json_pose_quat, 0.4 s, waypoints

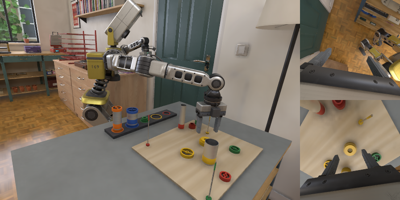R 477 -590 80, 0 0 -100, 100 7 0, 70. L 299 295 226, 11 -13 -98, -74 -68 0, 110. Base. Camera 145 -1204 427, 12 94 -32, 99 -11 4
{"right": {"position": [0.477, -0.590, 0.080], "rotation": [0.002, -0.683, -0.730, 0.002], "gripper": 0.070}, "left": {"position": [0.299, 0.295, 0.226], "rotation": [0.037, 0.912, -0.401, 0.079], "gripper": 0.110}, "base": [0.000, 0.000, 0.000]}

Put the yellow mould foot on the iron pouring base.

{"right": {"position": [0.478, -0.590, 0.060], "rotation": [0.002, -0.683, -0.730, 0.001]}}
